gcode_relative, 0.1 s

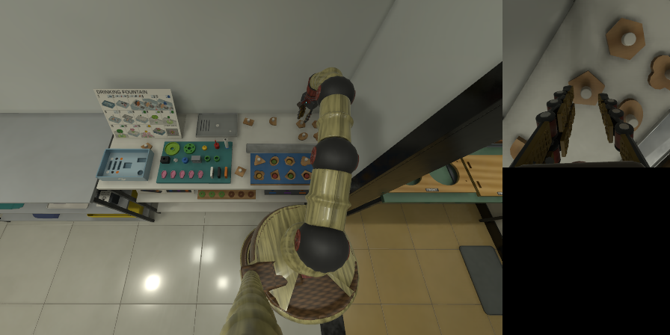R 763 -275 872, 0 0 -100, -88 -47 0, 33. Base. Camera 42 177 1866, 40 -7 -91, -17 -99 0

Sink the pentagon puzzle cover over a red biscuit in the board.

G91 G1 X0.4 Y0.3 Z-13.8
